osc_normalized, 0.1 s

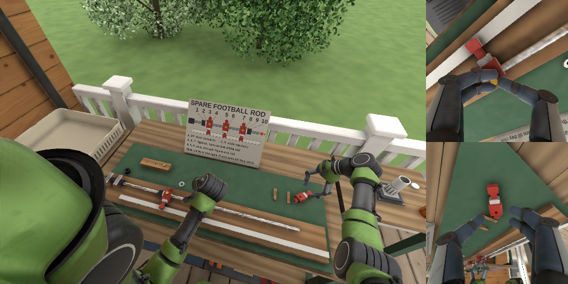R 676 -139 87, -28 20 -94, -60 -80 0, 42, tips 0 -30 145, 12 29 146, -12 29 146. L 407 251 64, 0 0 -100, 46 89 0, 0, tips 0 9 128, 12 -7 129, -12 -8 130. Base. Head 29 47. Camera 102 38 837, 60 33 -73, 48 -88 0

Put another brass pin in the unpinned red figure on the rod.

[0.000, 0.000, 0.000, 0.000, 0.000, 0.000, 0.34, 0.000, 0.000, 0.000, 0.000, 0.000, 0.000, 0.000, 0.000, 0.000, 0.000, 0.000, 0.000, 0.000, 0.000, 0.000, 0.81, 0.000, 0.017, 0.005, 0.000, -0.018, 0.004, 0.000, -0.018, 0.003, 0.000, 0.000, 0.000, 0.000, 0.000]
